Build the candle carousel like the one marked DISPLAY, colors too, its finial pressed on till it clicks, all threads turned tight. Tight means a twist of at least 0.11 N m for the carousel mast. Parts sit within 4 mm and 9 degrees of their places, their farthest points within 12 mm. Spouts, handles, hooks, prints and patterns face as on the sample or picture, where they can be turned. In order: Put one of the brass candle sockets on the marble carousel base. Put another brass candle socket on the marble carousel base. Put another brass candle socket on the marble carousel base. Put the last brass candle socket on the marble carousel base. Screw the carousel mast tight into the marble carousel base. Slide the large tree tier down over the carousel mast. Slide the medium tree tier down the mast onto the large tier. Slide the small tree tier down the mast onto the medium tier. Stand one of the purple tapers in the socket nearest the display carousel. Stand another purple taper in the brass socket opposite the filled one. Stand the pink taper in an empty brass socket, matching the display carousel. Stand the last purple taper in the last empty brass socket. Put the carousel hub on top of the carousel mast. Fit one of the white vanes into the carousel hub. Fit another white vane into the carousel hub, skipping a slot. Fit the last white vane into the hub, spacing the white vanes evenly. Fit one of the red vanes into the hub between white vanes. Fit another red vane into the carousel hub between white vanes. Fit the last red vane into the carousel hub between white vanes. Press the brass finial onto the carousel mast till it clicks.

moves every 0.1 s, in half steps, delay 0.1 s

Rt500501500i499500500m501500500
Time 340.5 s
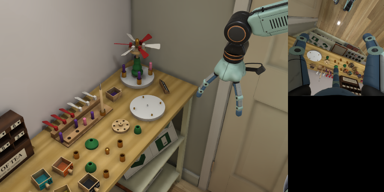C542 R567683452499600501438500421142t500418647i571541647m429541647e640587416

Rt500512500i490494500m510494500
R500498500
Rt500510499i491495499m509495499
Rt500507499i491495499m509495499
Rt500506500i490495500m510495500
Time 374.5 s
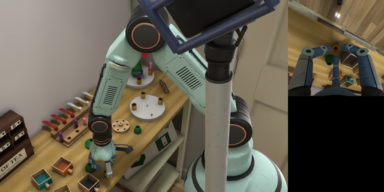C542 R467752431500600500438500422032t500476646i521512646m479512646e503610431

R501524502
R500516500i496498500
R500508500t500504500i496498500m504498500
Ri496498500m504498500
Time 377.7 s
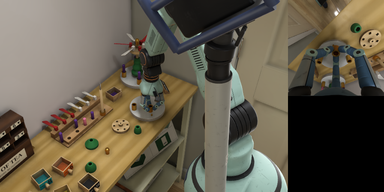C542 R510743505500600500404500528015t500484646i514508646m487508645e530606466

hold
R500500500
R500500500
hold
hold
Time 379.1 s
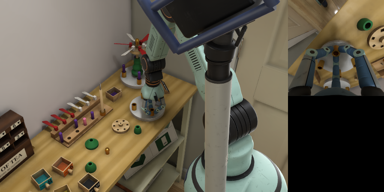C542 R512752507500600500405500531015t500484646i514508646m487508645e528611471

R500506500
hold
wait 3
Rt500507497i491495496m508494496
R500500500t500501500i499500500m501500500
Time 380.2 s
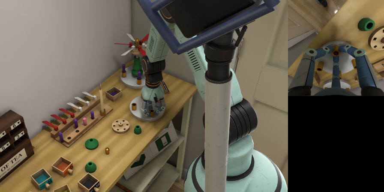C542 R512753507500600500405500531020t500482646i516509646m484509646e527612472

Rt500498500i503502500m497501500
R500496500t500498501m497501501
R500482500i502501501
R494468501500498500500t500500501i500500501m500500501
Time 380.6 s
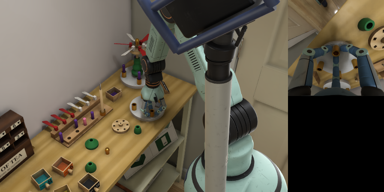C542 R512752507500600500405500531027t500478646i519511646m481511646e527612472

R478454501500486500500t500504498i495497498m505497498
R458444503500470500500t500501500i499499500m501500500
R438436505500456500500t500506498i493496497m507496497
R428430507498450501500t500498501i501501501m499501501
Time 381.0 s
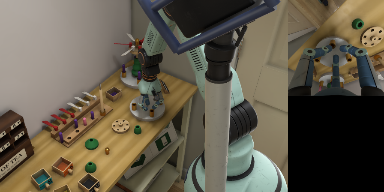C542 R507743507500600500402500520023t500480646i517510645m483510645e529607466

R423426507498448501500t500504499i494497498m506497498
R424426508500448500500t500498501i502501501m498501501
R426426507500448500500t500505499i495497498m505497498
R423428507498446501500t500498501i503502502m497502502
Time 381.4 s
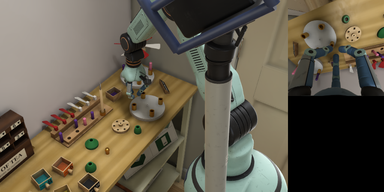C542 R491727509500600500402501481017t500482645i514508645m486508645e528603459

R422434508499440503500
R417444508499436503500
R411464509500444500500
R413484508500458500500i501500500
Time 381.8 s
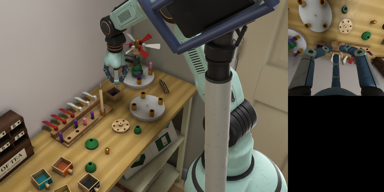C542 R473712510500600500420500440022t500481646i516510647m484510646e524604457

R431496507498470501500
R456504504499480503500
R480504502
R494502501501498502500
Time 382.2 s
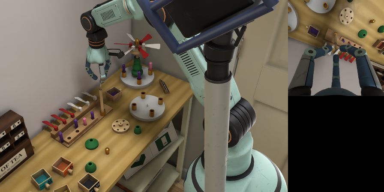C542 R458710512500600500437500422023t500480646i517510647m483510647e517610460

hold
R500500500
hold
hold
R500514500
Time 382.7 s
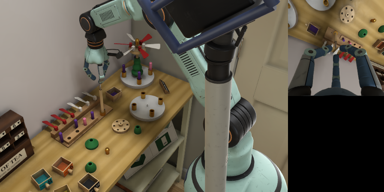C542 R457710512499600500438500422023t500480646i517510647m483510647e516610460

R501530502
R501548502
R501560502
R502566499
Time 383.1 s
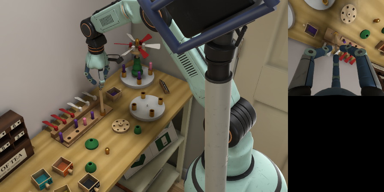C542 R457718512500600500438500422023t500480646i517510647m483510647e515612461

R502562499
R500550500
R500536500t500505500i496498500m504497500
R500526500
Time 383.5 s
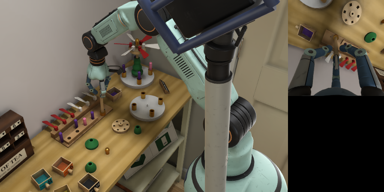C542 R457731512500600500438500422023t500480646i517510647m483510647e511617464

R500520500t500505500i496498500m505497500
R500510500t500505500i495497500m505497500
Rt500505500m505497500
Rt500505500i495497500m505497500
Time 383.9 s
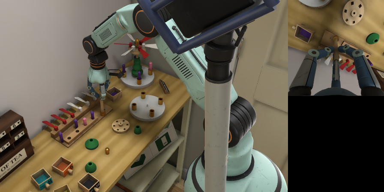C542 R458734512499600500438500422011t500487647i512507647m489506647e510619465

Rt500503499i496497498m504498498
Rt500509495i487493492m512493492
Rt500515491i480488486m520489486
R500496500t500517489i478487484m522488484
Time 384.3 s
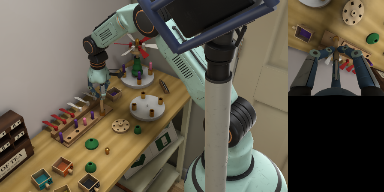C542 R458734512499600500438500422007t500489647i511506647m491505647e510619465

R500482500t500516490
R500466500m521488485
R507452501500496500500t500515491
R521446504499490498500i479488485
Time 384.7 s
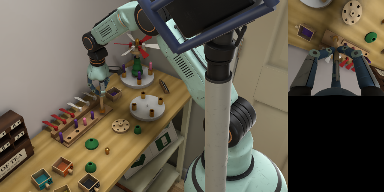C542 R458729512499600500438500421006t500489646i510506646m491505646e511617464

R552450510500476500500
R582460515500460500500
R600472519500452500500
R606484520500450500500
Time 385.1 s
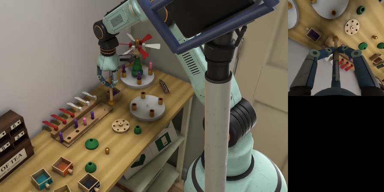C542 R471719514499600500457500410006t500489646i510506646m491505646e519609462

R607492522499450498500
R604500521499450498500
R600516519500448500500
R590530518500450500500
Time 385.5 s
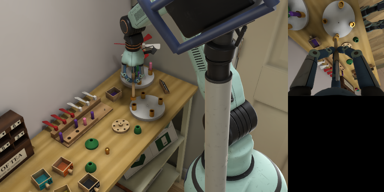C542 R494718519499600500494500400006t500489646i510506646m491505646e530603461

R565532514500462500500
R537528509502476499500
R515516503501488497500
R504506500
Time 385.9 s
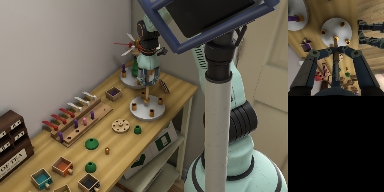C542 R507725522499600500519500402006t500489646i510506646m491505646e535603464

hold
Ri480487485m521490485
hold
hold
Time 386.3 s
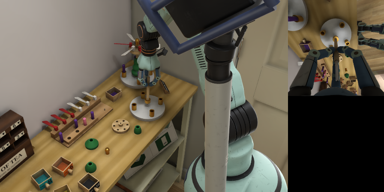C542 R507725522500600500519500402006t500489646i510506646m491505646e534603464

hold
R499510498
R498518497
R499520498
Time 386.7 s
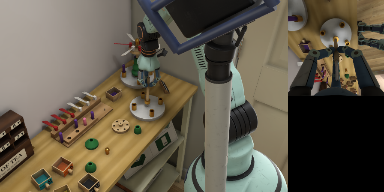C542 R507727521500600500519500402006t500489646i511506646m491505646e534603465

R500518500
R500516500
R498512501
R498508501
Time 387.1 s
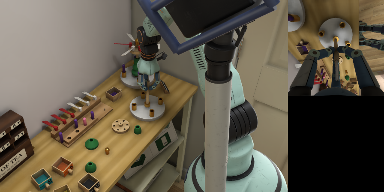C542 R507730521500600500519500402006t500489646i511506646m491505646e533605467

hold
hold
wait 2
R500502500500524500500t500513493i482489488m518491489
R502502499500550500500t500512494i483490489m516492490
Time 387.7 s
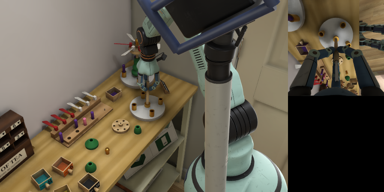C542 R507731521500600500519500402006t500489646i510506646m491505646e533606467

R503502501500576500500t500511494i484491490m514492491
R502502499500594500500t500511495i485492491m514493492
R502502499500602500500t500510495i486492491m513493492
R502502499499604498500i487492492m513494492
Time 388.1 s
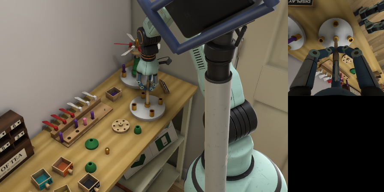C542 R507731521500600500468500405006t500489646i510506646m491505646e533605467

R501502497499604498500
R501502497499604498500m513494493
R502502496500606500500t500509495
R502502495500604500500i488493493m512494493
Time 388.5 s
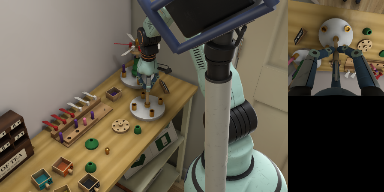C542 R507731522500600500410500456007t500489646i510506646m491505646e533605467

R500502496499604498500
R500502496499604498500
R500502496499602498500
R500502496499604498500
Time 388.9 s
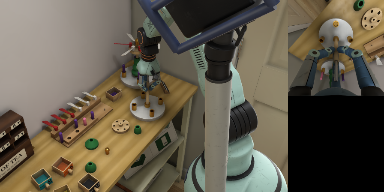C542 R507731521500600501405500532007t500489646i510506646m490505646e533605467

R498502497500606500500
R497502495500606500500
R498502497500604500500
R496502498499602498500
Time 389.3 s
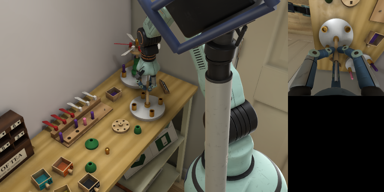C542 R507731521500600501455499589007t500489646i510506646m490505646e533605467

R496502498499604498500
R496502498500604500500
R497502499500606500500
R497502499500606500500
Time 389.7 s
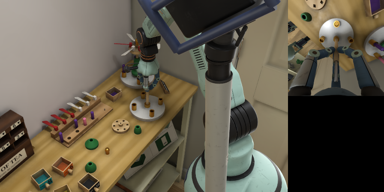C542 R507731521501600500530500595007t500489646i510506646m490506646e533605467

R496502500500604500500
R496502500500604500500
R497502502500604500500
R497502502500604500500
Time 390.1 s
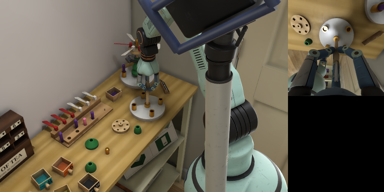C542 R507731521500600500588500547007t500489645i510507646m490506646e532606467

R498502501500604500500
R498502501501604497500
R499502503501604497500
R499502503500602500500
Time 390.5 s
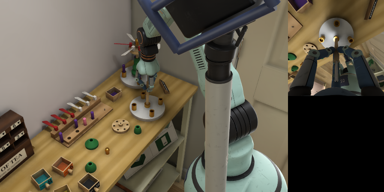C542 R507731521500600500596500471007t500489645i511506646m491506646e532606467

R499502503500586500500
R499502503500564500500
R498502501500536500500
Rt500508497i488492493
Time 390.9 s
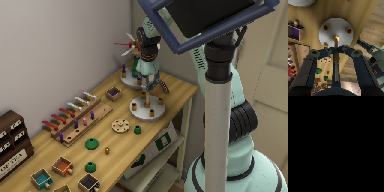C542 R507731521500600499560500420007t500489645i511506646m491506646e533606467

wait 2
Rt500506497i491494495m509495495
R501502502t500502499i497498499m503498499
Rt500499500i501500500m499500500
Rt500497500i503501500m497502500
Rt500495500i504502500m496502500
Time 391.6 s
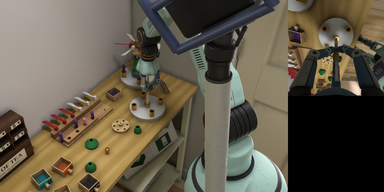C542 R507731521500600500556500417010t500488646i512507647m489506647e533606467

R500500500t500494500i505503500m495503500
Ri503502500
Ri501501500
hold
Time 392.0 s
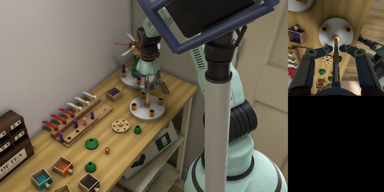C542 R507731521500600500556500417021t500482646i516509647m485509647e533606467

hold
R500500500500496500500
R499498498500476500500
R500496496500452500500
R501496497500426500500
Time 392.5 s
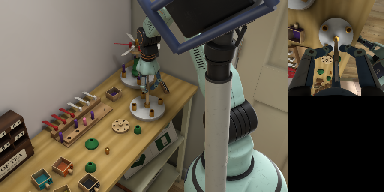C542 R507731521500600499562500422021t500481646i516509647m484509647e533606467

R500498500501406502500
R500500500501398502500
R500502500500396500500
R500500500498396501500
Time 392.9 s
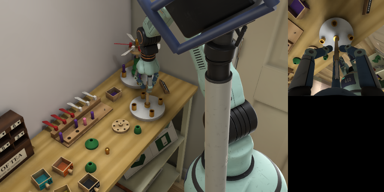C542 R507730521500600500597500476021t500481646i516509647m484509647e533605466

R500500500498396501500
R500500500500396500500
R500500500501396502500
R500500500499394503500
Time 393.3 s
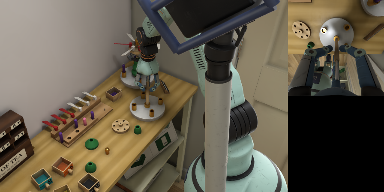C542 R507731521501600500586499551021t500481646i516509647m484509647e533605466

R500500500498394501500
R500500500500396500500
R500500500500396500500
R500500500500396500500
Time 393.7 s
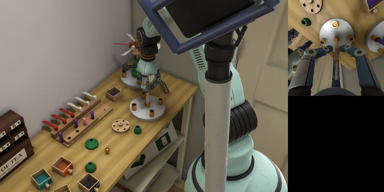C542 R507730521500600500524500597021t500481646i516509647m484509647e533605466

R500500500498396501500
R500500500498396501500
R500500500501396502500
R500500500501396502500
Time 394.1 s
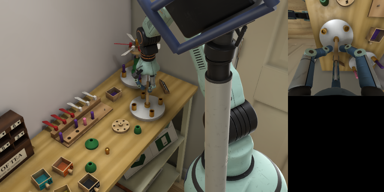C542 R507730521500600500448500586021t500481646i516509647m484509647e533605466

R500500500500396500500
R500502500500396500500
R500500500498396501500
R500500500498394501500
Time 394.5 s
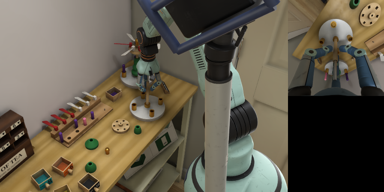C542 R507731521500600501403500524021t500481646i516509647m484509647e533605466

R500500500500394500500
R500500500501398502500
R500500500501398502500
R500500500500396500500
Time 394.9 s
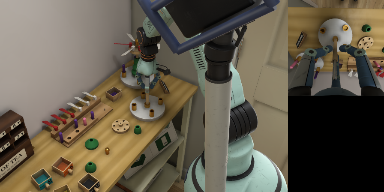C542 R507731521500600500415500448021t500481646i516509647m484509647e533605466

R500500500500394500500
R500500500500396500500
R500500500500400500500t500504500i496498500m504497500
R500500500500416500500
